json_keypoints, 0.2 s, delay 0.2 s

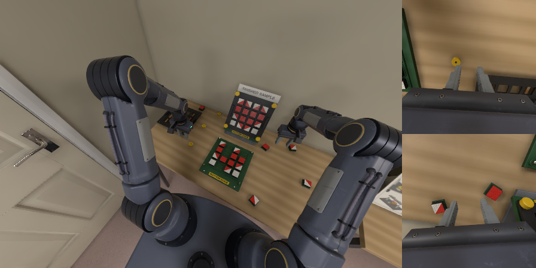R 600 -230 896, 0 0 -100, -13 99 0, 46. L 439 290 909, 0 0 -100, 13 99 0, 31. Base. Camera 43 27 1546, 56 22 -80, 37 -93 0
{"right": {"points": [600.4, -230.2, 1016.4, 604.5, -263.1, 896.5, 595.8, -197.4, 896.4]}, "left": {"points": [439.0, 290.7, 1028.8, 442.9, 315.7, 908.7, 435.9, 264.9, 908.9]}, "base": [0.0, 0.0, 0.000]}

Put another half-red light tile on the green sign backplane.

{"right": {"points": [638.5, -306.5, 999.7, 645.5, -339.6, 879.9, 630.7, -275.0, 879.5]}, "left": {"points": [439.1, 290.6, 1028.8, 442.9, 315.5, 908.7, 436.0, 264.7, 908.9]}, "base": [0.1, 0.0, 0.000]}
